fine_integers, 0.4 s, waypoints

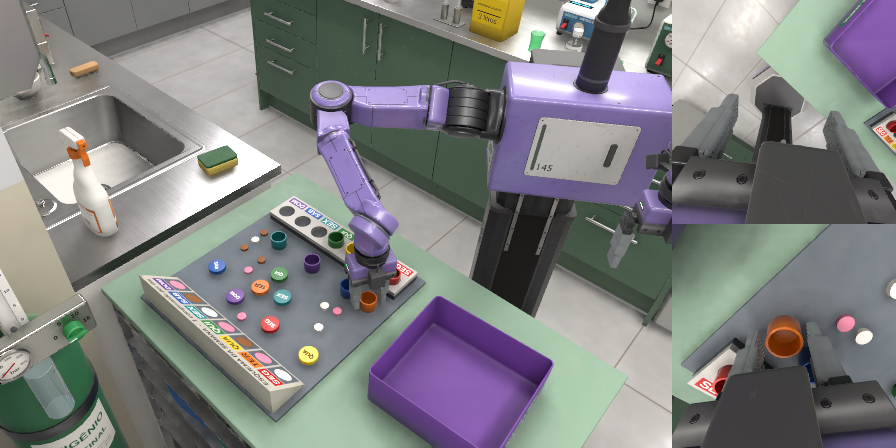R 404 -399 926, -1 0 -100, 46 -89 0, 48. L 487 44 1206, 0 0 -100, 0 -100 0, 94. Base. Camera 1191 -340 1845, -73 -12 -67, -17 98 1
40412,-39928,92637,-30489,-7497,105,4780,48731,4422,120560,31415,1,10,9400,0,0,0

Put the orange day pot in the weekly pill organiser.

40378,-39962,92359,-30538,-7516,111,3279,48704,4439,120572,31413,0,14,9400,16,0,-5
